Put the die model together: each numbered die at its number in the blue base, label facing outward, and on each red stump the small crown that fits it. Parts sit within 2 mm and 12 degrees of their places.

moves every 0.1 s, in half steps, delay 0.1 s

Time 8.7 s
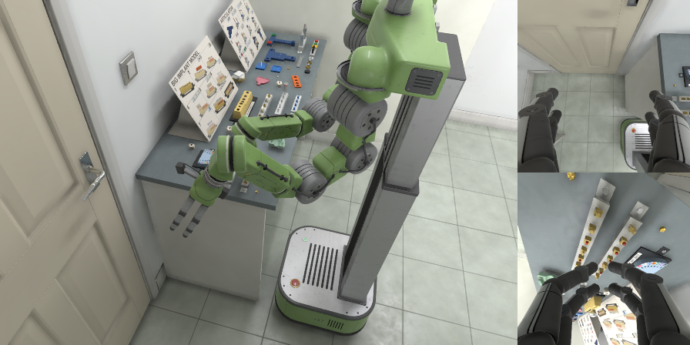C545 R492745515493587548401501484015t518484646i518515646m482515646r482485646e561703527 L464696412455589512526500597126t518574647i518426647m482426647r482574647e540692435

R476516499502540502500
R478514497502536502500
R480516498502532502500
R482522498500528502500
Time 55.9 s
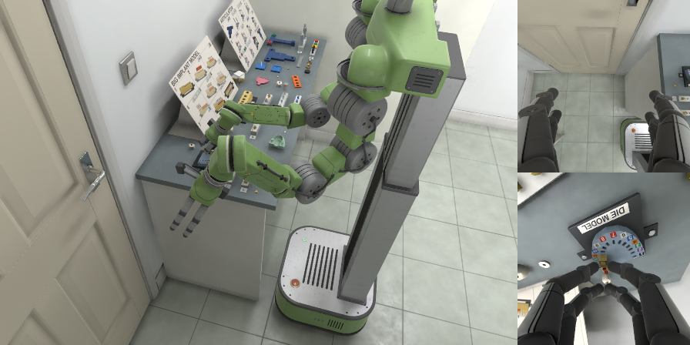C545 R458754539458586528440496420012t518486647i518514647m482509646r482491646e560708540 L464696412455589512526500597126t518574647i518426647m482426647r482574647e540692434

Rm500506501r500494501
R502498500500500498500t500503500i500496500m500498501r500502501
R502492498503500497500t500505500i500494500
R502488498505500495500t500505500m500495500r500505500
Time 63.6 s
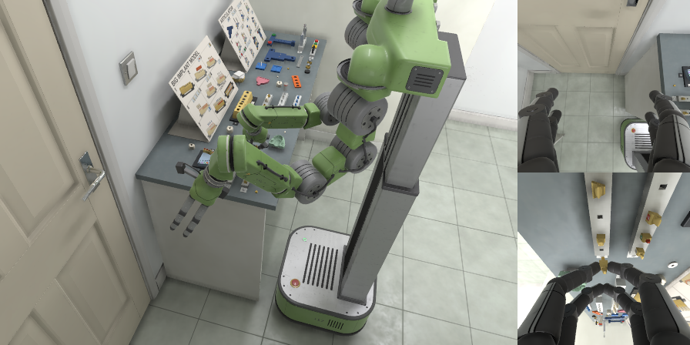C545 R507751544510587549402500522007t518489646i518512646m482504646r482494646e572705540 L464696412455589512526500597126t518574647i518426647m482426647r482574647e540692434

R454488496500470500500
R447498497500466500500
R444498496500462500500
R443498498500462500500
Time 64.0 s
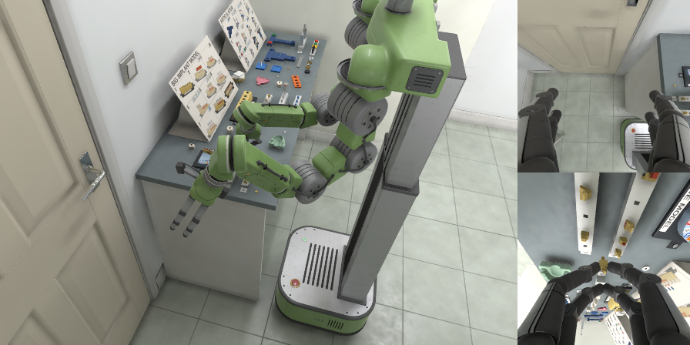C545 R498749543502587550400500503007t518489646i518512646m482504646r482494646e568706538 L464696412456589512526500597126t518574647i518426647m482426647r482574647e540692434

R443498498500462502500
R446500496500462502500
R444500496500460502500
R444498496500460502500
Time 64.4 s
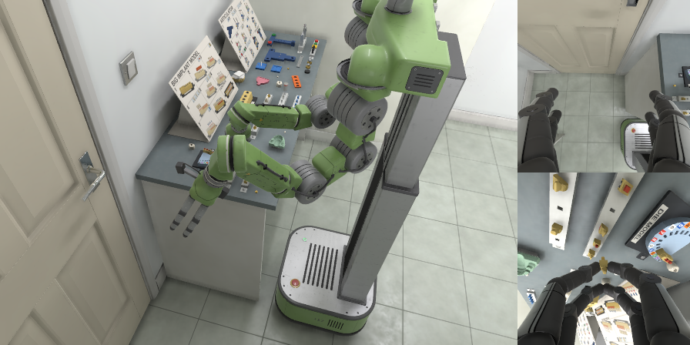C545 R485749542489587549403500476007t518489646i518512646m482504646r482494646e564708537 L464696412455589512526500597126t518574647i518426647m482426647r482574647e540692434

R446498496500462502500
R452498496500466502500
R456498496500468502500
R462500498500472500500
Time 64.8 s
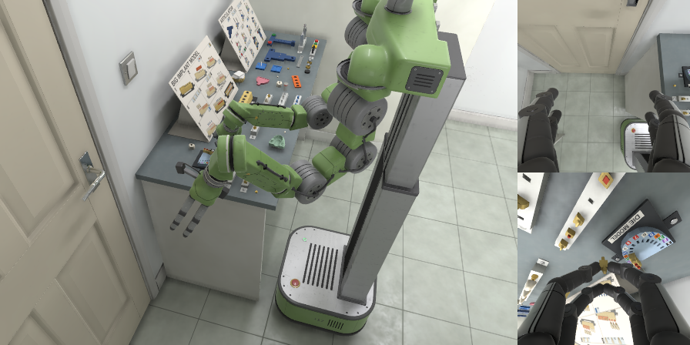C545 R473749541476587544412500452007t518489646i518512646m482504646r482494646e561708537 L464696412455589512526500597126t518574647i518426647m482426647r482574647e540692434

R468500497500476500500
R474504498498482502500
R480504500498484502500
R488508499500490502500
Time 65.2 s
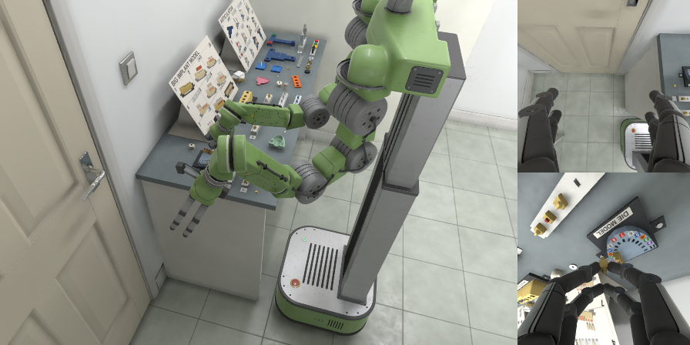C545 R465749540469587539422500437007t518489646i518512646m482504646r482494646e558708537 L464696412455589512526500597126t518574647i518426647m482426647r482574647e540692434

R494510501500494500500
hold
R500500502500498502500
R502500500
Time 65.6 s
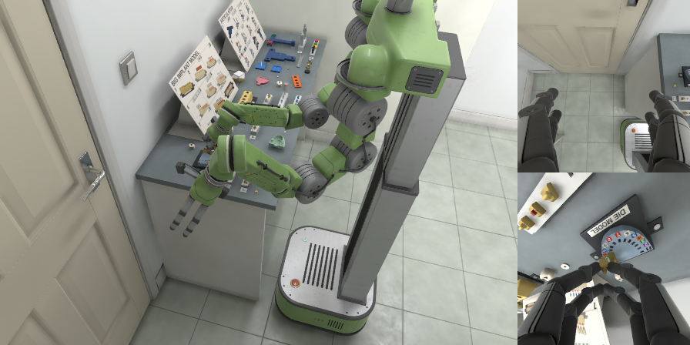C545 R463751540467587537425500433007t518489646i518512646m482504646r482494646e557708537 L464696412455589512526500597126t518574647i518426647m482426647r482574647e540692434

Re500478498
R502498500500500500500
hold
hold
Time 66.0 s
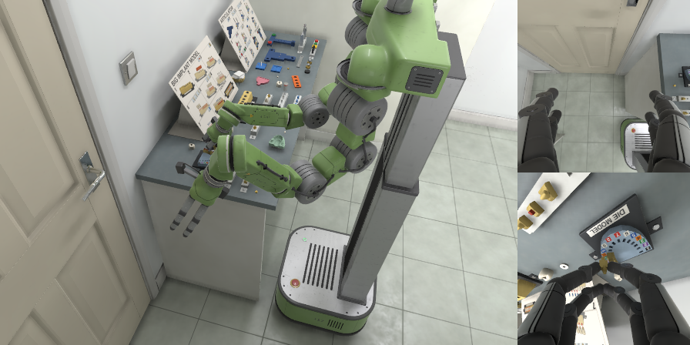C545 R463751540466587537426500433007t518489646i518512646m482504646r482494646e558708538 L464696412455589512526500597126t518574647i518426647m482426647r482574647e540692434

R502502500492502507500
R500508500487504512500
R498514498490502510500
R495512495
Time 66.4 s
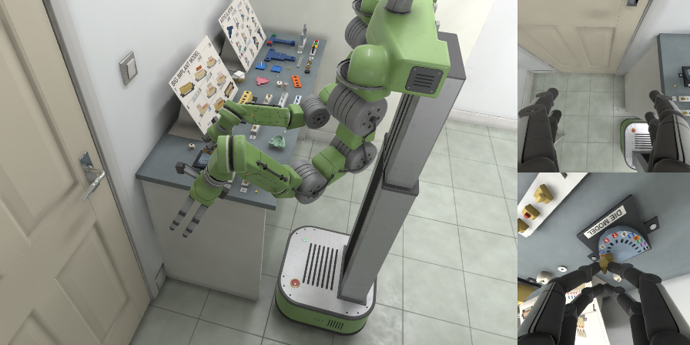C545 R462752539463587533425493434007t518489646i518512646m482504646r482494646e560709539 L464696412456589512526500597126t518574647i518426647m482426647r482574647e540692434

R493512496
R492510498
R498508500
R500504502
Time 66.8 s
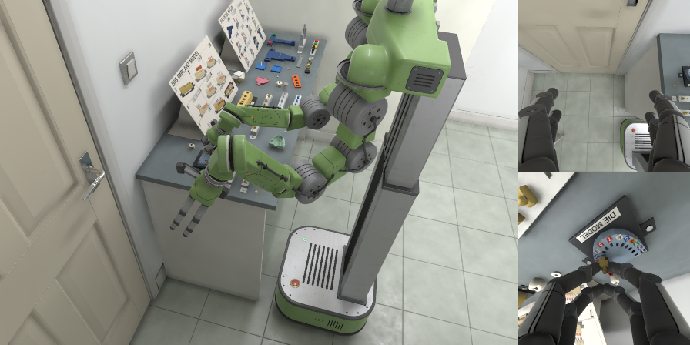C545 R461755538462587532425492434007t518489646i518512646m482504646r482494646e559709538 L464696412455589512526500597126t518574647i518426647m482426647r482574647e540692434

R502506502
R502510502
R504514501
R504514501
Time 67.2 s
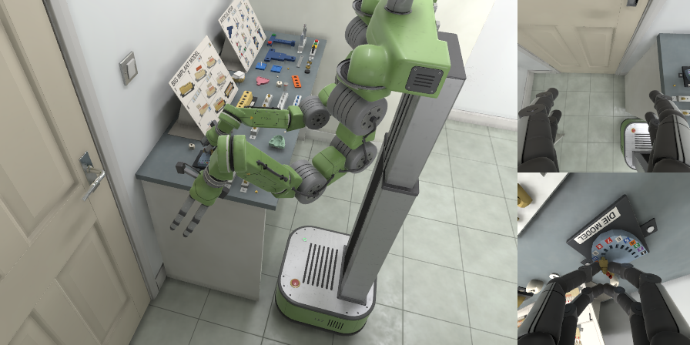C545 R460756539462587532425491434007t518489646i518512646m482504646r482494646e559710538 L464695412455589512526500597126t518574647i518426647m482426647r482574647e540692434

R502512500
hold
hold
hold
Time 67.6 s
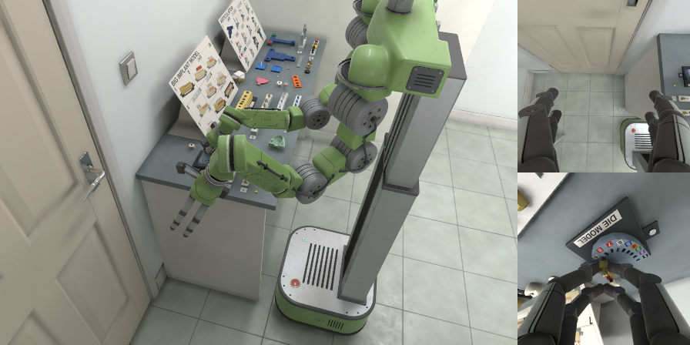C545 R460758538462587532425491434007t518489646i518512645m482504646r482494646e559710538 L464695412455589512526500597126t518574647i518426647m482426647r482574647e540692434

R502498500500500498500t500506498i500491497m500490496r500509496
R502492500t500499500i500499500m500499500r500501500
R500484500505500497500i500501500m500501500r500499500
R500476498507498495500t500499500i500501500m500501500r500498500
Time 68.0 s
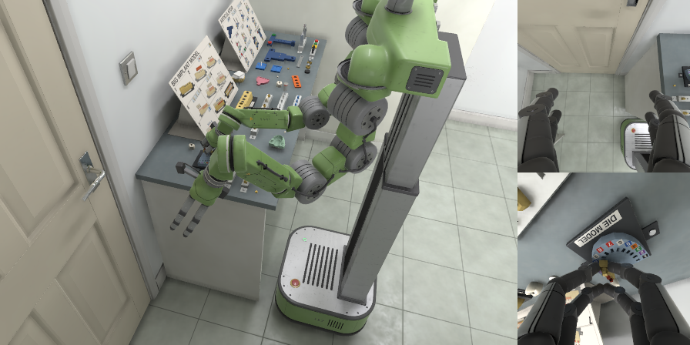C545 R460757538463587532425492434008t518488646i518513646m482505646r482493646e558710538 L464696412455589512526500597126t518574647i518426647m482426647r482574647e540692434

Rt500499499i500502499m500502499r500498499e487474493
Rt500497500i500504500m500505500r500495500e495478497
R503498503m500509500r500494500e498486500
Ri500501501
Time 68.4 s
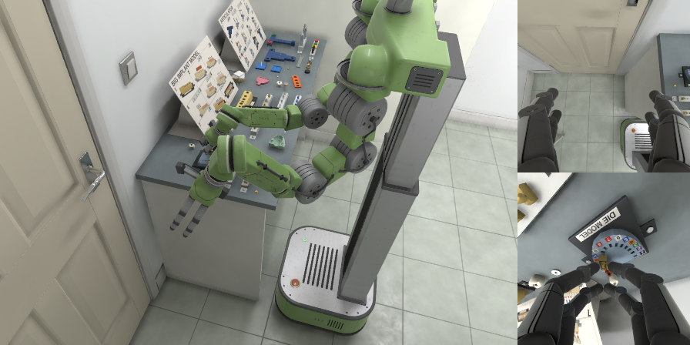C545 R460755538464587535426496433012t518487646i518514645m482507646r482490646e557708537 L464696412455589512526500597126t518574647i518426647m482426647r482574647e540692434

hold
Rr500498500
R502498500500500500500
R502496500502500498500t500504500i500496500m500495500r500504500
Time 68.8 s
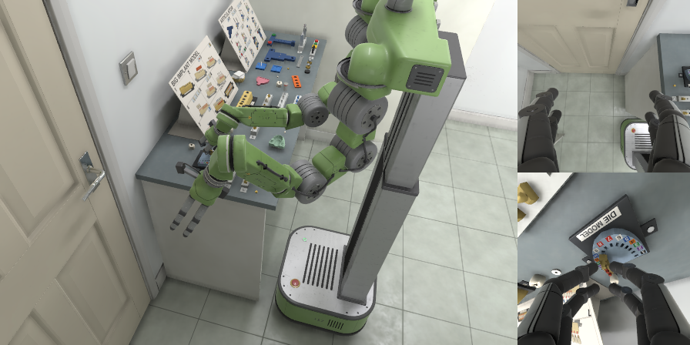C545 R460755538464587535426496433015t518485646i518516646m482515646r482485646e557706537 L464696412455589512526500597126t518574647i518426647m482426647r482574647e540692435

R500490500505500495500m500495500r500504500
R500488500t500504500i500496500
R500490500t500504500i500496500m500495500r500504500
Rt500504500i500496500m500495500r500504500
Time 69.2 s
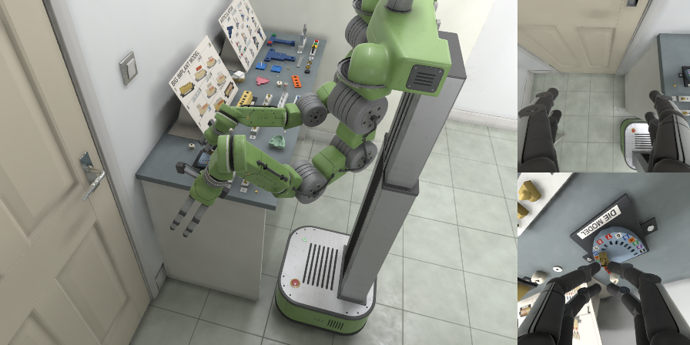C545 R460753538466587537426499433007t518489646i518512646m482511647r482488646e555705537 L464695412455589512526500597126t518574647i518426647m482426647r482574647e540692435

R504498501t500504500i500496500m500495500
R504504501t500504500i500496500m500495500r500504500
R502508500t500504500i500496500m500497500r500504500
R502512502t500501500i500496500r500504500
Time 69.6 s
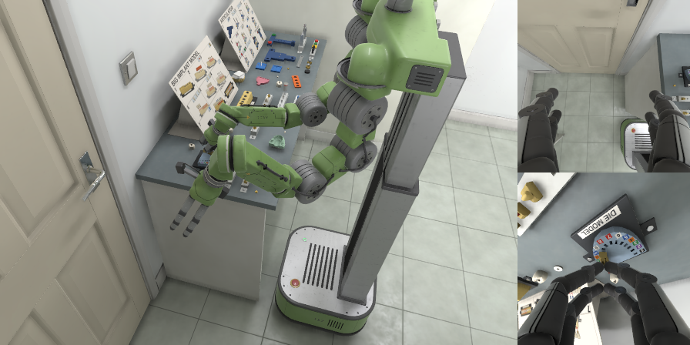C545 R460753538466587537425500433000t518493646i518508646m482506647r482492646e555705536 L464696412455589512526500597126t518574647i518426647m482426647r482574647e540692435

R502514502t500504497i500492496m500491495r500508496
R503516503t501504498
R503516503
Ri500494497
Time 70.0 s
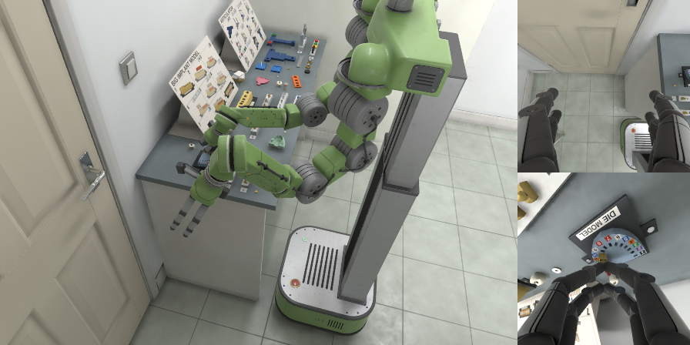C545 R460754538466586537426499433000t518495645i518507646m482505646r482493646e555705536 L464695412455589512526500597126t518574647i518426647m482426647r482574647e540692435

R503514503500500498500
R504514501
hold
Rt500507497i500491497m500490495r500509496
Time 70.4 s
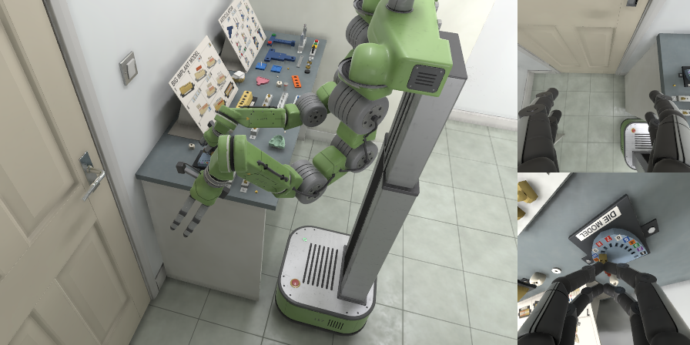C545 R460755538466587537426500433000t518494646i518507645m482505646r482493646e555705536 L464695412455589512526500597126t518574647i518426647m482426647r482574647e540692434

Rt500509496m500488495r500511495
Ri500489496m500487494r500512494
R505510503t501505498i500495498m500494497r500506497
R505504503t501500500i500499500m500501500r500500501
R504500501t500499500i500501500r500499500
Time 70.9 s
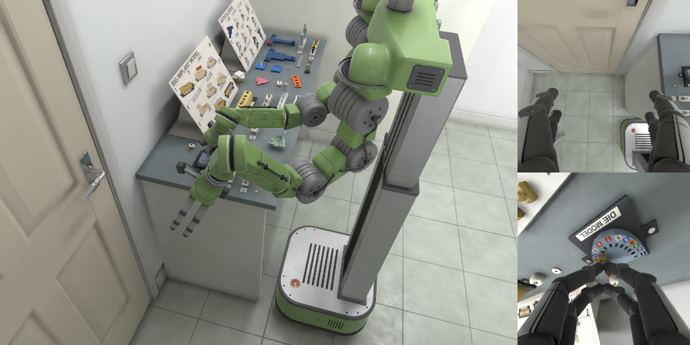C545 R460755538466587537426500433000t518494646i518507645m482505646r482493646e555705536 L464695412455589512526500597126t518574647i518426647m482426647r482574647e540692435

R504496501t500498500i500501500m500502500r500498500
R505490503t500497500i500502500m500502500r500498500
R507482504500504500500t500497500i500503500m500503500r500497500
R513478505500510500500t500492500i500509500m500509500r500493500
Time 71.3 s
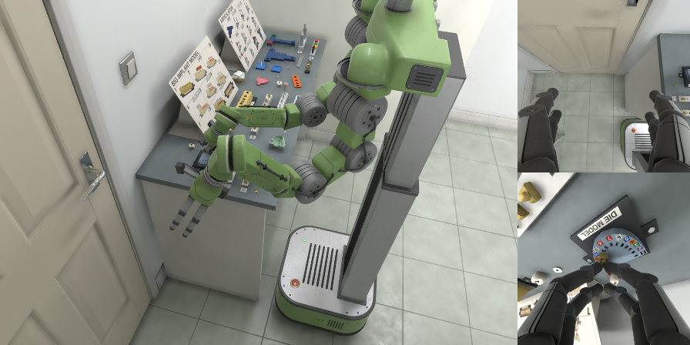C545 R460754538467587537425500433002t518491646i518509646m482507646r482491646e555705536 L464696412456589512526500597126t518574647i518426647m482426647r482574647e540692435

R519482506500516500500i500507501m500509500r500493500
R526490510500522500500
R532496511500528500500
R538498512500534500500i500501500
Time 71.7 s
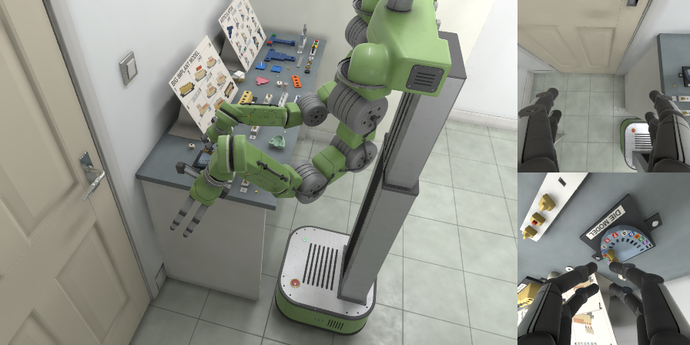C545 R464751540472587541418500443016t518484646i518516646m482516646r482484646e556705536 L464696412455589512526500597126t518574647i518426647m482426647r482574647e540692435

R542500513500538500500i500501500
R546500514500540500500
R548500517500540500500
R546498516500540500500
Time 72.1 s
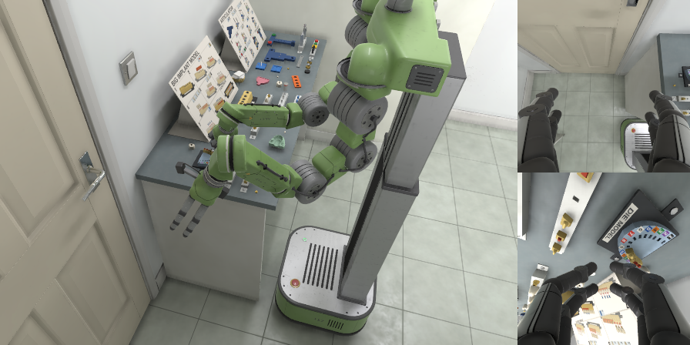C545 R473751542483587547406500467017t518483646i518517646m482517646r482483646e557705536 L464696412456589512526500597126t518574647i518426647m482426647r482574647e540692435

R546498516500540498500
R546500514500540498500
R544500514500540500500
R542500513502538500500
